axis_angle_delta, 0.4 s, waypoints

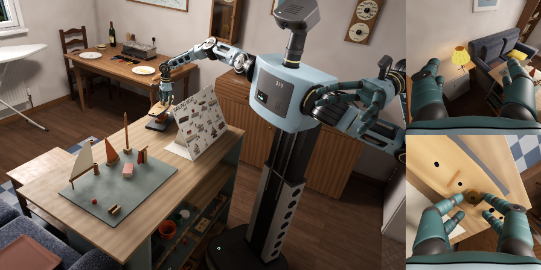R 269 -707 142, 0 0 -100, -10 -100 0, 34, tips 19 -25 131, 19 25 131, -19 25 131, -19 -25 131. L 306 407 646, 94 -10 -33, -9 -100 2, 112, tips 19 66 131, 19 -66 131, -19 -66 131, -19 66 131. Base. Camera 900 751 924, -45 -71 -54, -87 49 8

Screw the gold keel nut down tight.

right position: 0.2 -1.0 -0.1; rotation: 0.00 0.00 1.00 33.8; gripper: 3.4; thumb: 0.0 0.0 0.0; middle: 0.0 0.0 0.0; ring: 0.0 0.0 0.0
left position: 0.0 0.0 0.0; rotation: -0.96 0.10 0.24 0.1
